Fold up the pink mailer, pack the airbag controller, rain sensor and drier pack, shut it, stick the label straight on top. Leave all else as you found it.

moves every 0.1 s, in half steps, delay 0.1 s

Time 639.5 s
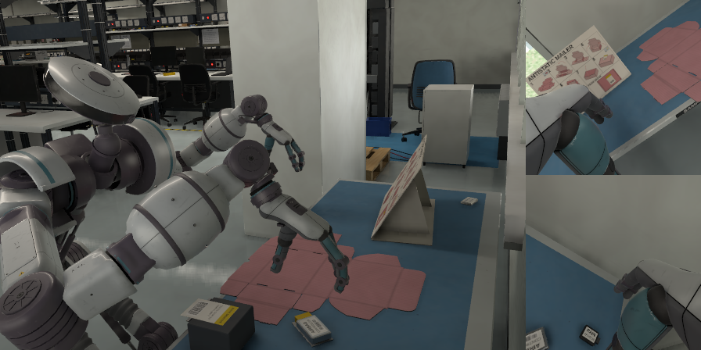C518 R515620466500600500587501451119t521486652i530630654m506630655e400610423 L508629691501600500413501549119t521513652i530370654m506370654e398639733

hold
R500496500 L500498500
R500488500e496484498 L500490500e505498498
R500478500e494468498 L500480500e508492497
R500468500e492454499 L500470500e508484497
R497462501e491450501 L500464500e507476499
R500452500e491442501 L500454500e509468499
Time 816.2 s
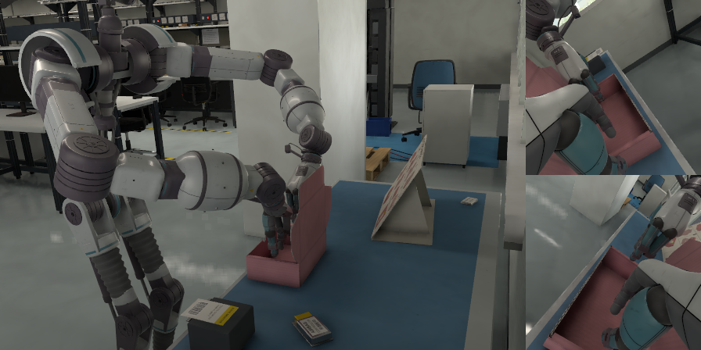C518 R500652568498600493540508591013t521535654i523582655m509554593e403563490 L519646612499600500539500592021t522471654i522413655m509447596e507542732

R486464464501506503500t500493500i499506500 L493486545498444510500m500499498
R487468432502516501500t500490500i499509500 L492484542497446507500
R482464406503522499500t500489500i498510500 L491484539497446507500
R480456389503524499500t500489500i499511500e423464460 L489484537498448510500
R478452383503526499500t500488500i499511500e420460463 L489484537498448510500e454516566
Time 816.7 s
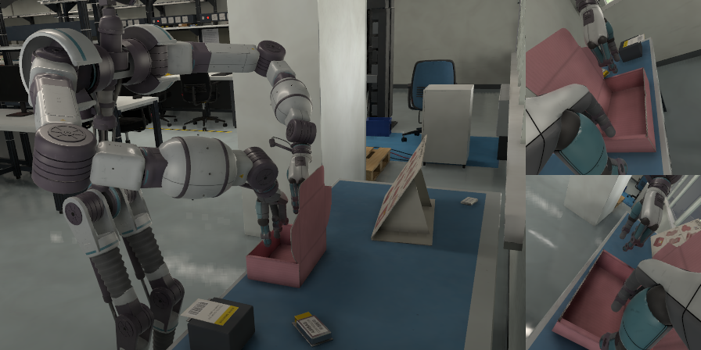C518 R496639554497600494548507587028t521524654i522592655m509554593e389555481 L517641623492600495488504599024t522473653i522412655m509446593e499532750

R479452381503526499500t500488500i500511500e420462468 L491486539498446510500e442540574
R477454381502528501500t500490500i500509500e419466471 L493488545499444508500
R485460382502528501500e431470479 L493484545499442508500
R507480386501528498500 L492482542499442508500
R535508393501528498500 L493484538499446508500
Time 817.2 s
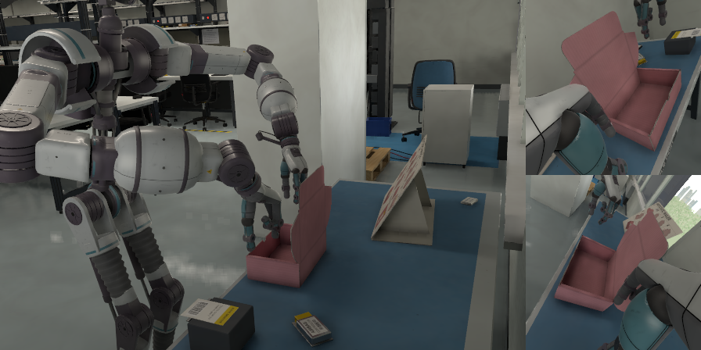C518 R491627524498600496568504574050t521510654i522606655m509554593e371547475 L515637633487599489444502583024t522473653i522412655m509446593e486539766

R564540405501530498500 L496490531498456506500
R585558413501530498500e552528515 L500494522498468504500
R593570419501530498500e566532523 L500498511
R593570419501530498500e571534527
R588566421500530496500e570536530 L500500500500500500500
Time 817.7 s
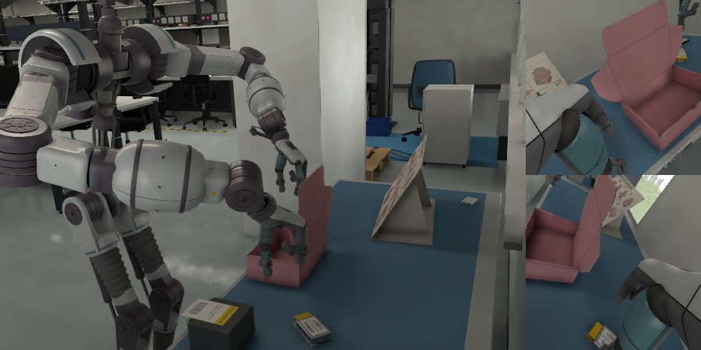C518 R508638501498600499584502554051t521509654i522606655m509554593e383553479 L514634639487598484423500563024t522473653i522412655m509446593e481540771

R575574433500526496500
R548584461497518497500
R525586486496510498500 L498500499
R507576503
R501554507
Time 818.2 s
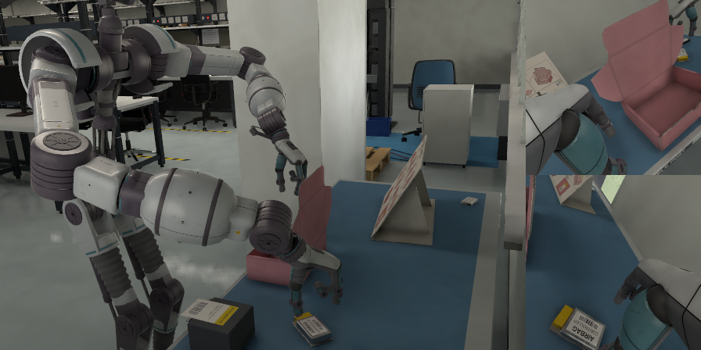C518 R521657489498600500592501540051t521509654i522606655m508554593e394564486 L514634639487598484423500563024t522473653i522412655m509446593e481540771

R498530506 L500500500
hold
hold
hold
hold
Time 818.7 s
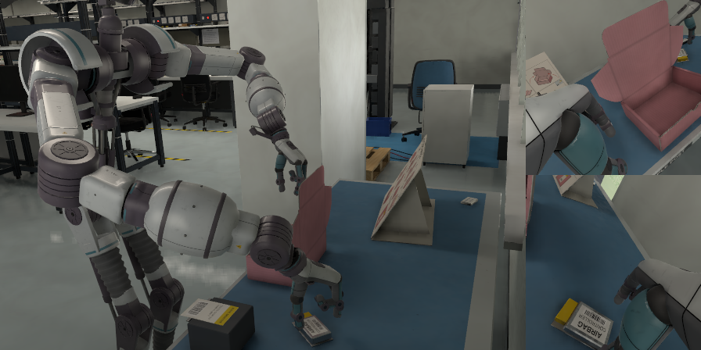C518 R521662490499600499592501540051t521509654i522606655m508554593e395566487 L514634639487598484423500563024t522473653i522412655m509446593e481540771

hold
R500500500
R502498501 L497500501
R502496501
hold
hold
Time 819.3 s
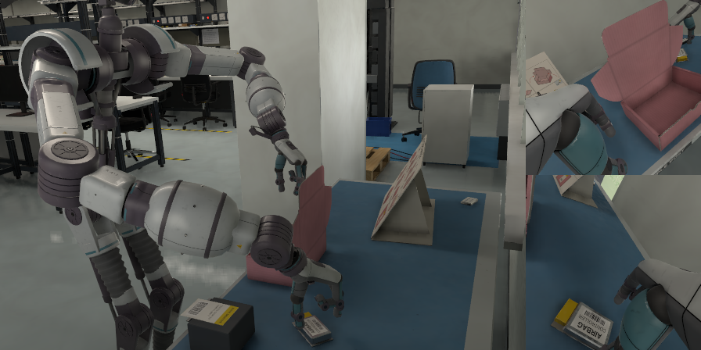C518 R522661490499600499592501540051t521509654i522606655m508554593e395566487 L514634639487598484423500563024t522473653i522412655m509446593e481540771

hold
R492508510e493494495
R483514521500502500500e486494492
R475520529e480500492
R477524530501502498500e481504494
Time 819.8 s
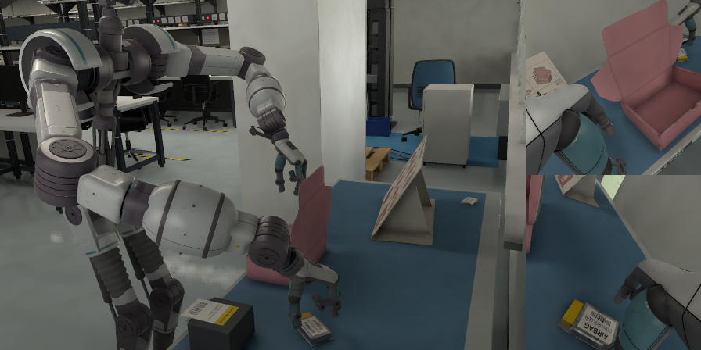C518 R519663494499600499592501539051t521509654i522606655m508554593e392565486 L514634639487598484423500563024t522473653i522412655m509446593e481540771

R484532519
R492536510500502500500
R499530502 L501502498
R500522500
R500512500
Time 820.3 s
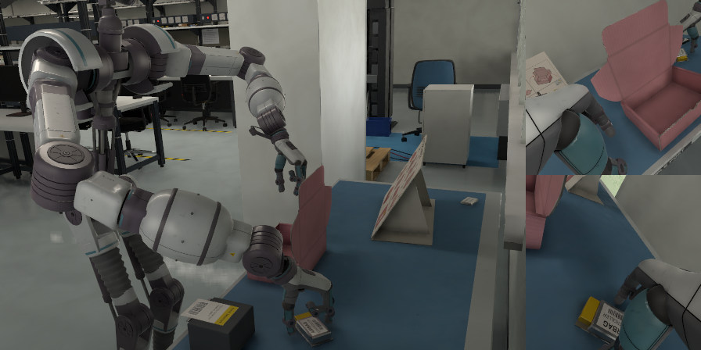C518 R517670496500600499593501538051t521509654i522606655m509554593e392568487 L514634639487598484423500563024t522473653i522412655m509446593e481540771

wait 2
Rt500501500
Rt500504500i500498500
L500500500
hold
Rt500503500i500497500
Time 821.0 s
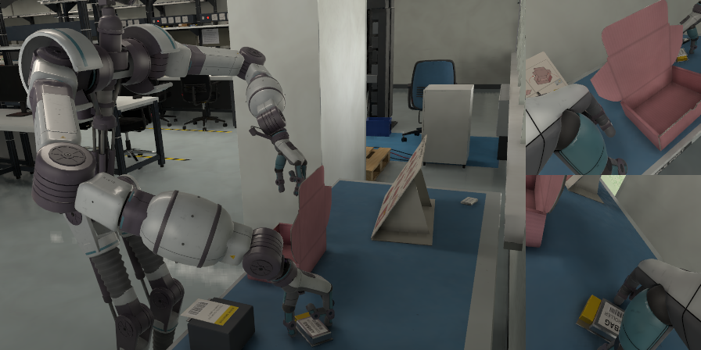C518 R517671496500600499593501538045t521514654i522603655m509554593e392568487 L514634639487598484423500563024t522473653i522412655m509446593e481540771

Rt500503500
Ri500497500
Rt500503500i500497500
Rt500503500i500496500
Rt500504500
Ri500496500
Rt500504500i500495500
Rt500504500i500494500
Rt500504499i500498499
Rt500504499
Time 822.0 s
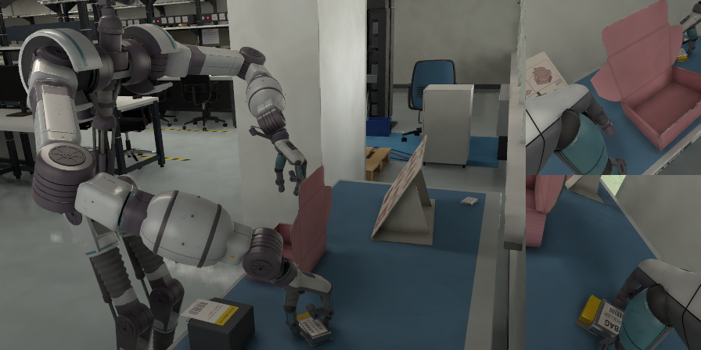C518 R517671496500600499593501538032t521522654i522594655m509554593e392568487 L514634639487598484423500563024t522473653i522412655m509446593e481540771

Rt500504500
Rt500501500i500498500
Rt501505499i501492499m500500498
Rt501510498i501487498m500499496
Rt501513498i501486498
Rt501514498m500500496
Rm500500496
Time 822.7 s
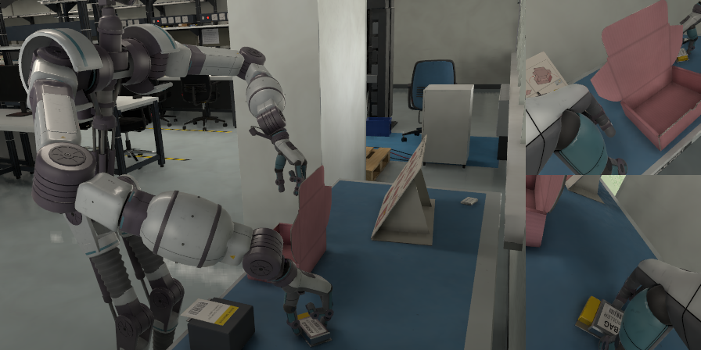C518 R517671496500600499593501538028t521525653i522592654m509553589e392568487 L514634639487598484423500563024t522473653i522412655m509446593e481540771

Ri502487498m500500496
Rm500500496
hold
Rm500500496
hold
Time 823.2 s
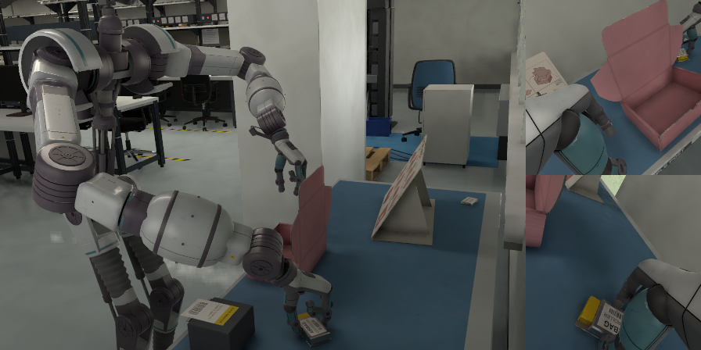C518 R517671496500600499593501538028t521525653i522592654m509554583e392568487 L514634639487598484423500563024t522473653i522412655m509446593e481540771

Rm500501497
R500498500
hold
Rm500501498
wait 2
R498472499
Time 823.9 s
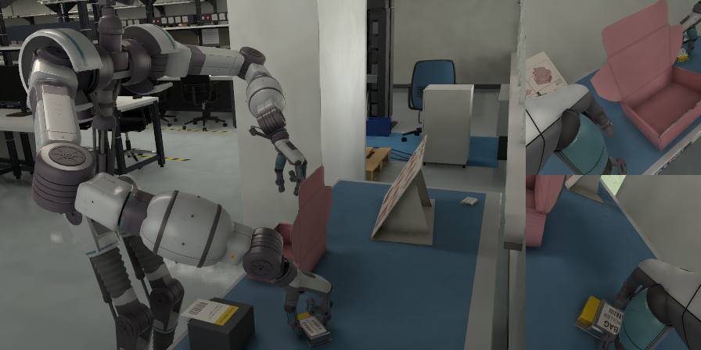C518 R517671496500600499593501538028t521525653i522592654m509555579e392568487 L514634639487598484423500563024t522473653i522412655m509446593e481540771

R500442500
R500404500
R495388507e477438471
R474398522502508501500e460434465
R455424542502516501500
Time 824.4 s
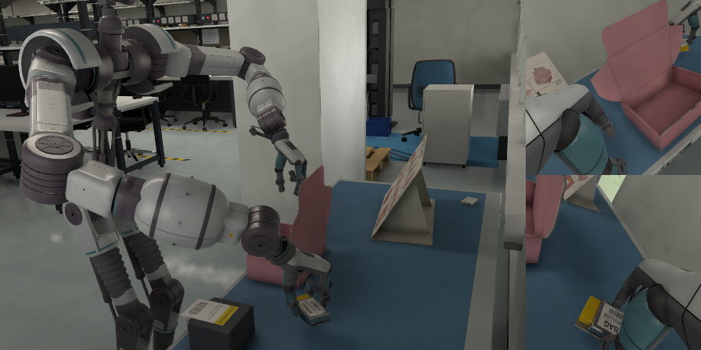C518 R516652497500600499593500537028t521525653i522592654m509556578e386556481 L514634639487598484423500563024t522473653i522412655m509446593e481540771

R425468567501524503500
R414484579500530500500
R404494588502532501500
R402498592502534501500
R412500596502534501500
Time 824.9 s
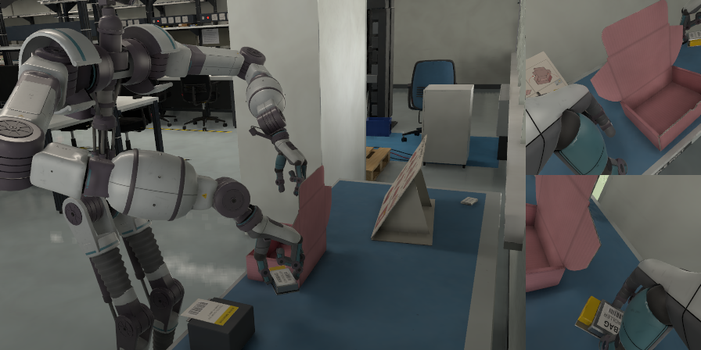C518 R499645513500600499598501518028t521525653i522592654m509556578e371552476 L514634639487598484423500563024t522473653i522412655m509446593e481540771

R429500601500534500500
R461500612500532500500
R494500623500532500500e550556525
R518500632500530500500e583564536
R526500633499530502500e600570547
